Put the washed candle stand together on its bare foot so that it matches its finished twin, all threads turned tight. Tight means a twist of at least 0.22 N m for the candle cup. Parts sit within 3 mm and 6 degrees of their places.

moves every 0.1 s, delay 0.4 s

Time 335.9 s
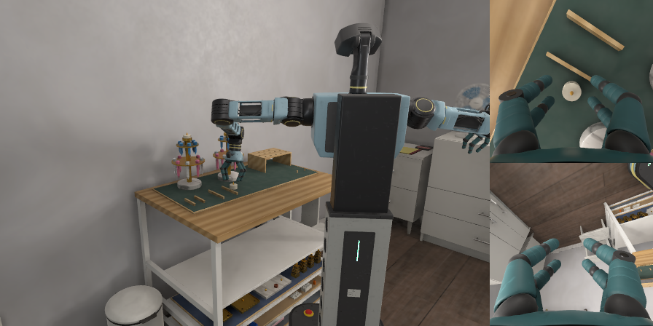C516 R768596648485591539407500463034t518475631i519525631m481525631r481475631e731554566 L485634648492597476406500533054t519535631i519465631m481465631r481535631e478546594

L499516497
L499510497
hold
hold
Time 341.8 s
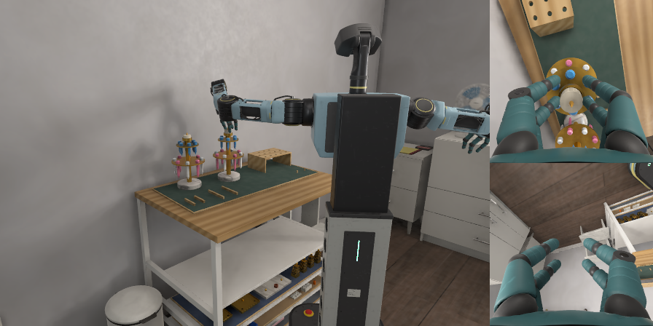C516 R768596648485591539407500463034t518475631i519525631m481525631r481475631e731554565 L481580692524596512544500410030t519523631i519477631m481476631r481525631e484544613

L500500499r500487497
hold
hold
Lt500512499i500489500m500501498r500499498
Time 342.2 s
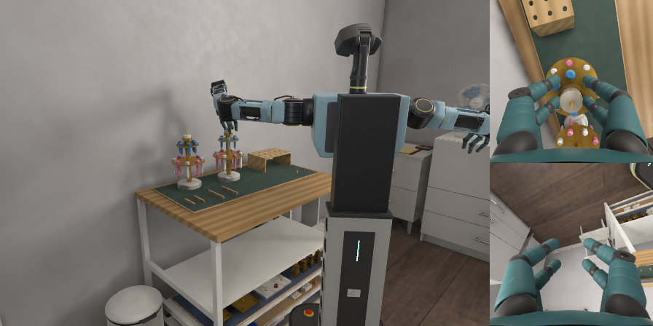C516 R768596648485591539407500463034t518475631i519525631m481525631r481475631e731554565 L481581693524596513544501410030t519523631i519477631m481476631r481524631e483544612

Li500488500m500498498r500502498
Lt500510500m500497499r500504499
Lt500504500m500496499r500504499
Lm500494500r500506500
Lm500493501r500507501
Lm500494501
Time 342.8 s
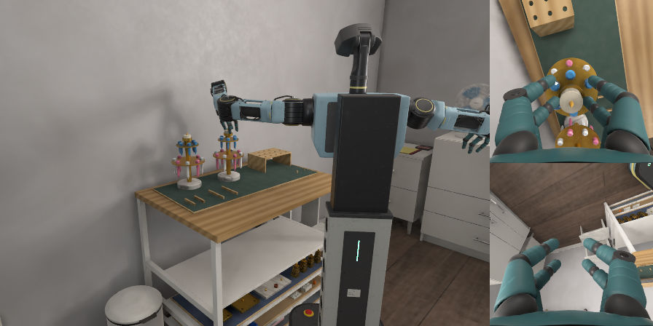C516 R768596648485591539407500463034t518475631i519525631m481525631r481475631e731554565 L481581693524596513544501410051t519534631i519467631m481473630r481526630e483544612

Lr500504501
hold
hold
L499493498
